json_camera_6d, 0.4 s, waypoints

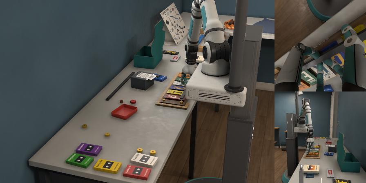R 330 -37 2562, 1 91 42, -94 -14 31, 16, tips 0 -16 132, 89 -29 145, 10 12 132, -10 13 132, -89 -29 145. Base. Camera 1078, -1 -91 -42
{"arm": {"position": [0.330, -0.037, 2.562], "rotation": [-0.337, 0.393, -0.855, -0.942, -0.135, 0.309], "gripper": 0.016, "thumb": [0.000, -0.016, 0.132], "index": [0.089, -0.029, 0.145], "middle": [0.010, 0.012, 0.132], "ring": [-0.010, 0.013, 0.132], "little": [-0.089, -0.029, 0.145]}, "base": [0.000, 0.000, 0.000]}

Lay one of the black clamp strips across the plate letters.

{"arm": {"position": [0.329, -0.036, 2.563], "rotation": [-0.345, 0.392, -0.853, -0.939, -0.138, 0.316], "gripper": 0.001, "thumb": [0.001, -0.006, 0.124], "index": [0.090, -0.029, 0.145], "middle": [0.007, 0.005, 0.127], "ring": [-0.007, 0.006, 0.128], "little": [-0.089, -0.029, 0.145]}, "base": [0.000, 0.000, 0.000]}
